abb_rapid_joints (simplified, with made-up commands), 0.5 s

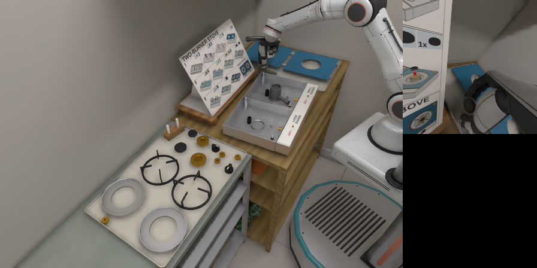R joints -3 39 84 -55 43 63, 793 -35 66, 0 0 -100, 76 -65 0, 46, tips 21 32 177, 34 99 178, 9 99 178, -14 58 83, -30 58 74. Torso joints 494. Base. Camera -181 983 942, 61 -36 -71, -58 -81 -8
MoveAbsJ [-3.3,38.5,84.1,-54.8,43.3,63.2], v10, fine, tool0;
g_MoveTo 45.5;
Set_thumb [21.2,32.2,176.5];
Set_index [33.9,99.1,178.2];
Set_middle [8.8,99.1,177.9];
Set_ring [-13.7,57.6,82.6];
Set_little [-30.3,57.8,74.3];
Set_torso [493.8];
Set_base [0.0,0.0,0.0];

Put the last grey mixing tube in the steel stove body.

MoveAbsJ [-3.6,34.0,83.1,-51.7,48.2,55.8], v150, fine, tool0;
g_MoveTo 30.6;
Set_thumb [22.4,50.5,173.3];
Set_index [32.9,88.0,176.2];
Set_middle [8.7,90.1,175.4];
Set_ring [-14.1,59.9,80.2];
Set_little [-30.6,59.3,72.2];
Set_base [-0.1,0.1,0.0];
